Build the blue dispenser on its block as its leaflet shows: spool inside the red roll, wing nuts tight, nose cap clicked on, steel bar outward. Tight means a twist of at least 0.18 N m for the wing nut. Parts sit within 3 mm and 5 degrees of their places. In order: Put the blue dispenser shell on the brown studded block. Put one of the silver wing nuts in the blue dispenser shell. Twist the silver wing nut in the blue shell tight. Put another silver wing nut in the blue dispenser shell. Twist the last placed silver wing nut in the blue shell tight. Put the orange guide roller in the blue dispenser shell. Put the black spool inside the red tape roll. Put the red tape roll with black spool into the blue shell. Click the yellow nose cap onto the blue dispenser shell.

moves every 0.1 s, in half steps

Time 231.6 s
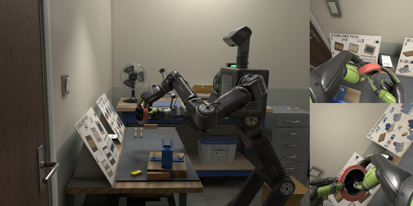C510 R480576624431501428428500569050t515510625i524575626m507575624r490543556l478542551e578608693 L484564611470582549586501550019t515471625i523437625m507438625r490460559l479460554e553560540

hold
Ll500499498
Lr499499498l500499498
hold
hold
Lr500498499
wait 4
Rt502515499i499489498m500497500
Rt500504500i500497500m500499500
Rt500498500i500502500m500502500
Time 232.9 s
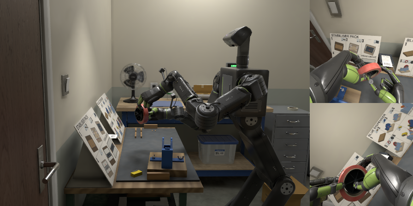C510 R480576624431501428428500569051t515509625i524575626m507575625r490543556l478542551e578608693 L484564611470582549586501550019t515472625i523437625m507438625r490457556l478458551e553560540

Rt500496500i500504500m500504500
Rt500494500i500509500m500509500r500499501l500500501
Rt501492499i500514499m500512500r500498503l501498503
Rt500495500i500510500r500497504l501498505
Rt500501500m500505501r500498506
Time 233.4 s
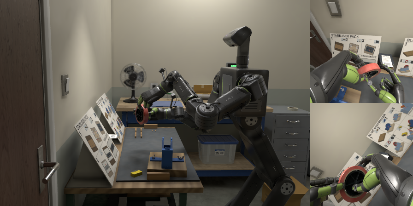C510 R480576624431501427427500569073t515500624i524589625m507588625r490541560l478540555e578608693 L484564611470582549586501550019t515472625i523437625m507438625r490457556l478458551e553560540

Rt500504500l500500503
Ri500499500r500500504l500500503
R508498508r500500502l500500502
R527498527r500500502
R544496549r500500502l501500501
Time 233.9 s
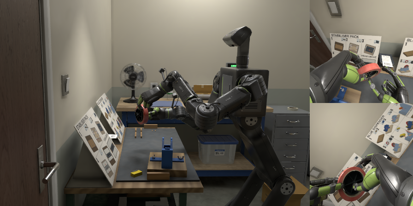C510 R484576628431501427427500569068t515505624i524588626m507588626r490540565l478540558e580608695 L484564611471582549586501550019t515472625i523437625m507438625r490457556l478458551e553560540

R550494572502498498500e534504575
R537494585504494494500e517490601 L508498498500502500500
R507492592508486488500l500499501e486464624 L521502481498510500500
R479488595510482484500e464436639 L535502463496520500500t503482494m499508497
R471484595513480482500 L548494447496526498500
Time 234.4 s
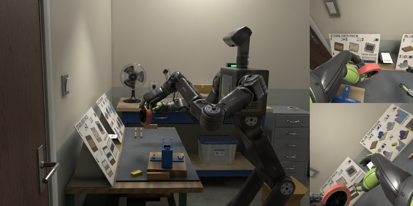C510 R486575652440513421421504561068t515505624i524588626m507588626r490540566l479539560e582602724 L490565606476583550591502541019t515471624i524437625m506438625r490457556l478458551e557560534

R471486595515478482500 L554484442498530498500
R473486593515478482500 L558478442498532498500
R473486595515480482500e486368612 L558476442496534498500
R471488595517480483500 L558482440496534498500
R471488595517480483500 L552496444496530498500
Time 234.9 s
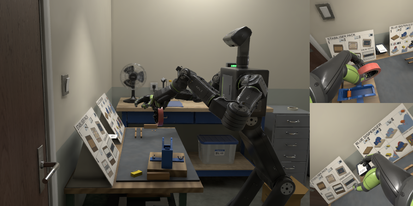C510 R479574678460534415412510546068t515505624i524588626m507588626r490540566l479539560e577569756 L505561590493585551599501512019t516471624i523437625m506438625r490457556l478458551e576555516

R475488585514482484500 L541522455496524500500
R475490579514486486500 L535544463498520500500
R476492577514486488500 L527544473500514500500
R475492579514484488500 L519534481500510500500
R473492581514482486500 L512524488498506500500
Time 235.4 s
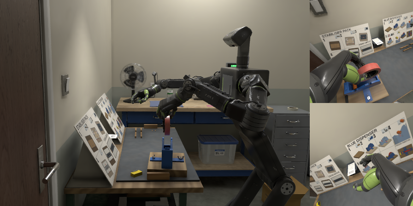C510 R472573701477549416408516535068t515505624i524588626m507588626r490540566l479539560e577550763 L513571582500587550600501497019t516471624i523437625m506438625r490457556l478458551e591554508

R473492585516480487500 L508512494500504498500
R473490583516480487500 L504504498500502498500t501482495
R480490565514484490500 L502500498
R489494542510490494500
R497496520
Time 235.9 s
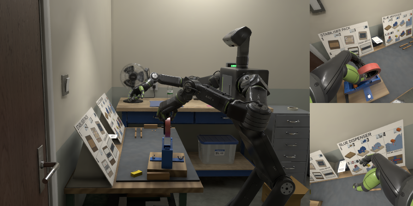C510 R467571719494560420405522524068t515505624i524588626m507588626r490540566l479539560e570550760 L513572581502587550600500496019t515471624i523437625m506438625r490457556l478458551e593554508

hold
R504498498
hold
hold
hold
R502498496
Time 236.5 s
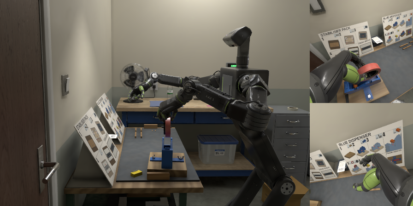C510 R467571719494560420405522524068t515505624i524588626m507588626r490540566l479539560e569550759 L513572581502587550600500496019t515471624i523437625m506438625r490457556l478458551e593554508

R502498496e498494500 L502498498
hold
hold
hold
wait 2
L504502500500502502500
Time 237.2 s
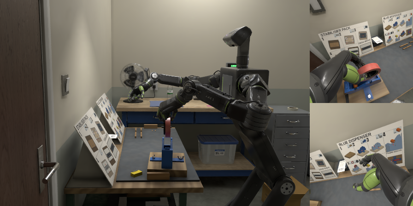C510 R467571718494560420405522524068t515505624i524588626m507588626r490540566l479539560e569549760 L513572581502587550600500496019t515471624i523437625m506438625r490457556l478458551e593553508

L506506500
L506506500502502502500
L504506500502502502500
L504508500
L504510498
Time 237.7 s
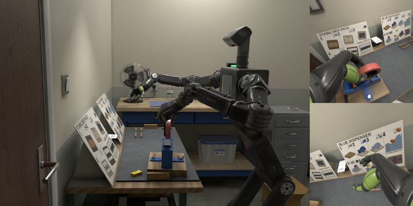C510 R467571718494560420405522524068t515505624i524588626m507588626r490540566l479539560e569549760 L514575582501586550600502494019t515471624i523437625m506438625r490457556l478458551e595554508

L504510498
L504508498
L506506500
L506506500
L504508500
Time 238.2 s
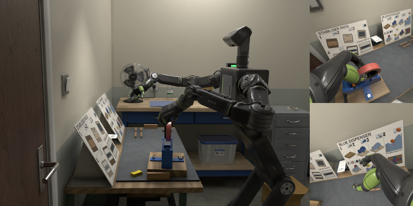C510 R467571718494560420405522524068t515505624i524588626m507588626r490540566l479539560e569549760 L514578581501586550600502495019t515471624i523437625m506438625r490457556l478458551e596554507

L504510498
L502510498
L502508500
L502508500
L504510500
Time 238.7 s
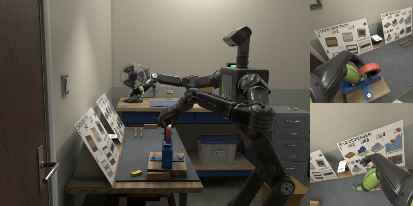C510 R467571718494560420405522524068t515505624i524588626m507588626r490540566l479539560e569549760 L514581581501586550600502494019t515471624i523437625m506438625r490457556l478458551e597555507

L502510498
L502508498
L502508498
L502508500
L502510500
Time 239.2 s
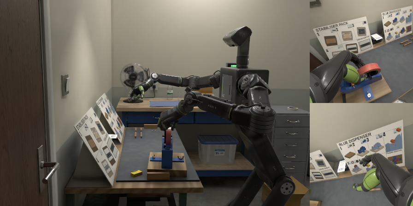C510 R467571718494560420405522524068t515505624i524588626m507588626r490540566l479539560e569549760 L514584581501586550600502494019t515471624i523437625m506438625r490457556l478458551e597556507

L504510500
L504508498
L502508498
L502510498
L502510500
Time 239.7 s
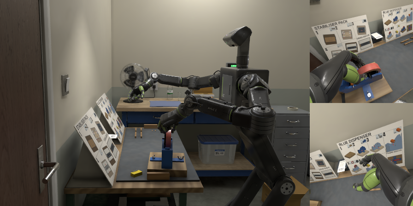C510 R467571718494560420405522524068t515505624i524588626m507588626r490540566l479539560e569549760 L514587581501587550600502494019t515471624i523437625m506438625r490457556l478458551e598556508

L504508500
L502508500
L500508500
L498508500
L496506498
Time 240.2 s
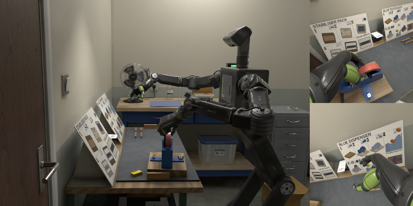C510 R467571718494560420405522524068t515505624i524588626m507588626r490540566l479539560e569549760 L514590582501586550600502494019t515471624i523437625m506438625r490457556l478458551e598558508

L496504498
L496502500
L496500500
L500500498
L504500498
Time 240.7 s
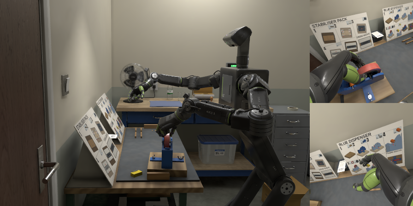C510 R467572718494560420405522524068t515505624i524588626m507588626r490540566l479539560e569549760 L513591581501587550600502494019t515471624i523437625m506438625r490457556l478458551e597559509

L510500500
L510500500
L506502498
L502504498
L500508498
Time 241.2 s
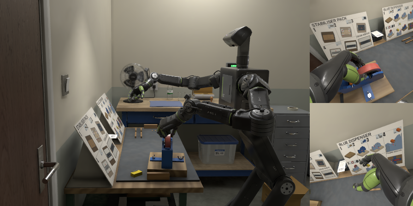C510 R467571718494560420405522524068t515505624i524588626m507588626r490540566l479539560e569549760 L514593581501587550600502494019t515471624i523437625m506438625r490457556l478458551e598559508

L502508500
L502508500
L502506500
L504496500
hold
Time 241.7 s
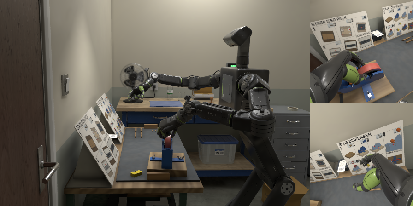C510 R467571718494560420405522524068t515505624i524588626m507588626r490540566l479539560e569549760 L514593581501586550600502494019t515471624i523437625m506438625r490457556l478458551e598559508

hold
hold
L502498498
hold
hold
L502492500
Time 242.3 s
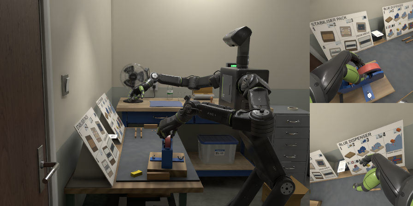C510 R467571718494560420405522524068t515505624i524588626m507588626r490540566l479539560e569549760 L514593581501586550600502494019t515471624i523437625m506438625r490457556l478458551e598559508

L502488500
L500488500
L498494498
L500502498
L502506500
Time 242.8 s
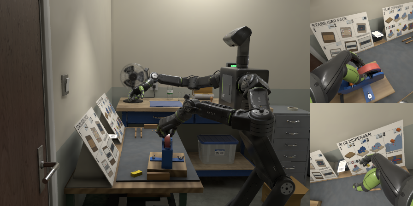C510 R467571718494560420405522524068t515505624i524588626m507588626r490540566l479539560e569549760 L513592581501587550600502494019t515471624i523437625m506438625r490457556l478458551e598559508

L502506500
hold
hold
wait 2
Lt501487496i500506498m500505498
Lt500496499i500502499m500502499
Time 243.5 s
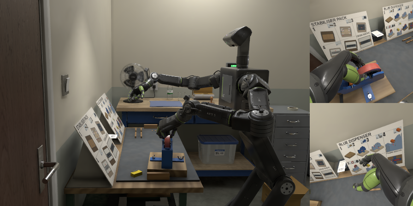C510 R467571718494560420405522524068t515505624i524588626m507588626r490540566l479539560e569549760 L513593581501586550600502494019t515471624i524437625m506438625r490457556l478458551e598559509

Lt500501500i500499500m500499500
Lt500503500i499497500m500497500
Lt500505500i500494500m500494500
Lt500510500i500490500m500488500r500501502l500501501
Lt500507500m500491500r500502506l501502505
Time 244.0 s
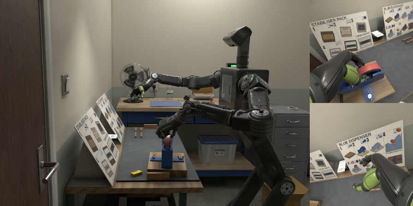C510 R467571718494560420405522524068t515505624i524588626m507588626r490540566l479539560e569549760 L513593581501586550600502494032t514477624i524431625m506431625r490457556l478459551e598559509

Lt501504500i500495500m500495500r500502505l500502504
Lt501500500r500502504l501502504
Lr500502504l501502503
Lt500499500l501501503
Lr500500502
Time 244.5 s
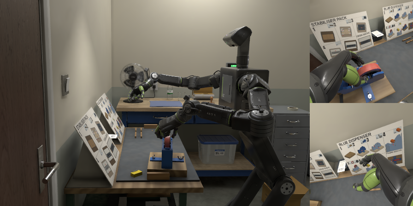C510 R467571718494560420405522524068t515505624i524588626m507588626r490540566l479539560e569549760 L513593581501586550600502494040t515481624i524426625m506426625r490461563l479462557e598559509

Lr500500502
Ll500499501
L504492498r500500502
L502468490r500499501
L497446478502498500500l500500501
L483444455506492496500
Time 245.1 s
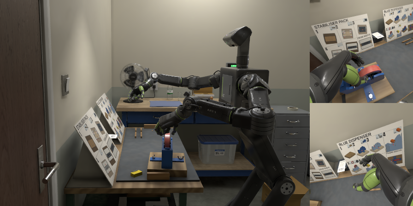C510 R467571718494560420405522524068t515505624i524588626m507588626r490540566l479539560e569549760 L513587579501586551600502495040t515480624i524426625m506426625r490460566l479461559e598556508

L474456445510486494500
L481474461
hold
hold
hold
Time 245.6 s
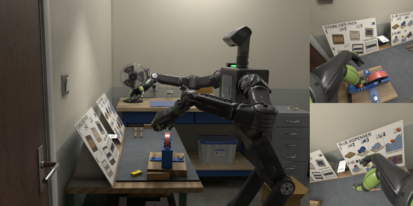C510 R467571718494560420405522524068t515505624i524588626m507588626r490540566l479539560e569549760 L509581572500584555600499501040t515480624i524426625m506426625r490460566l479461560e598554507

hold
hold
Rt500498500i499503500m499494498
Rt500492500i496509500m498473488
Rt500487500i494511500m499461470
Rt500486499i494511499m500464457
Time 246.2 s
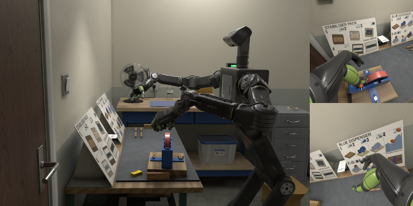C510 R467571718494560420405522524067t515498625i520597626m504562613r490540566l479539560e569549760 L509581572500584554600499501040t515480624i524426625m506426625r490460566l479461560e598554507

Rt500490498i495509498m502481465
hold
Rm500498493
Rt500499500m500500495
hold
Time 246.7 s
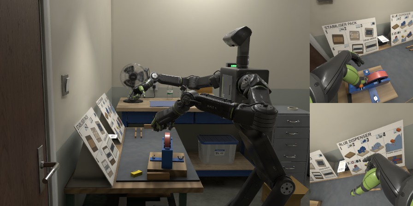C510 R467571718494560420405522524072t515488623i515606624m506543577r490540566l479539560e569549760 L509581572500584554600499501040t515480624i524426625m506426625r490460566l479461560e598554507

hold
B501505505
B503514514
B505525525
B507536536
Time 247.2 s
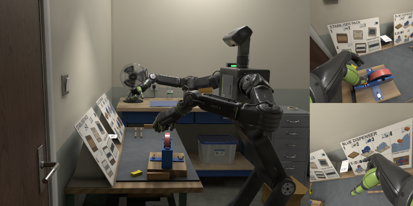C510 R464572708497560420405522520072t515488623i515606624m506544574r490540566l479539560e564549752 L511581563498584554600499505040t515480624i524426625m506426625r490460566l479461560e603554500

B509545544
L503500492502500500500 B510552551
B510558556
B510561560
L506496501500500500500 B510561561
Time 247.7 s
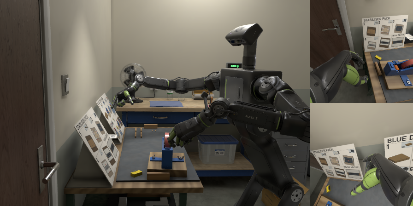C510 R451572645513560421403522501072t515488623i515606624m506544574r490540566l479539560e541549709 L526581512487584553597499525040t515480624i524426625m506426625r490460566l479461560e629554470

B510562561
B510559558
B509553553
B508546547
B507538537
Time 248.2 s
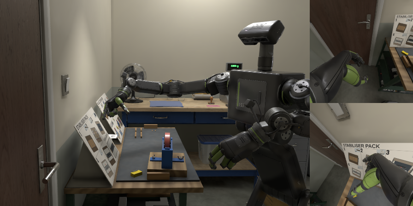C510 R453571577529560426405522480072t515488623i515606624m506544574r490540566l479539560e527549660 L554582463476583550589499545040t515480624i524426625m506426625r490460566l479461560e663554445

B506528528
B504518518
hold
hold
hold
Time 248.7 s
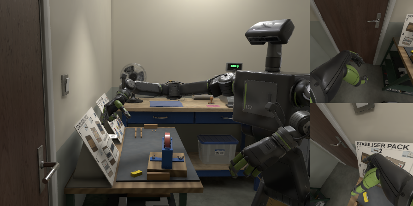C510 R455571560534560428406522475072t515488623i515606624m506544574r490540566l479539560e524549646 L563581452473584548587499550040t515480624i524426625m506426625r490460566l479461560e673554439

hold
hold
hold
hold
hold
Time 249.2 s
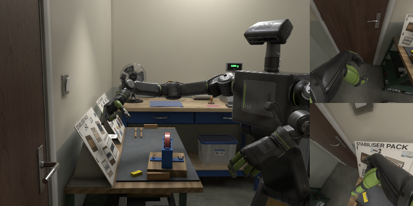C510 R455571560533560427406522475072t515488623i515606624m506544574r490540566l479539560e524549646 L563581452473584548587499550040t515480624i524426625m506426625r490460566l479461560e673554439

hold
hold
R514520499506492506500t500505502i500495502 L500492469507492500500
R527544498512484512500t500512502i500488502 L497486435516484500500
R534558497515480514500t500511501 L496482414520478502500
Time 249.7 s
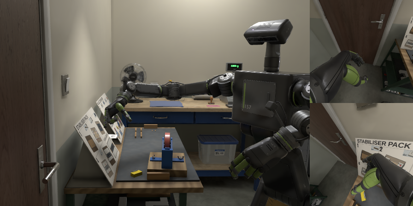C510 R458576560535564432407520470064t515493624i515600625m506544574r490540566l479539560e525550646 L562580445471581551584496555040t515480624i524426625m506426625r490460566l479461560e672554439

R540564496516476516500t500512500i500488500 L496480402522474502500
R541566497518476517500t500509499i500491499 L496478397524474503500
R540564499516476519500t500501500i500498500 L494478396523474504500
R539560498514474520500t500510500i500490500m500500498r500500498l500500498 L495478399523472504500
R539560498514474520500t500506500i500495500m500500499r500500499l500500499 L496480402521474503500
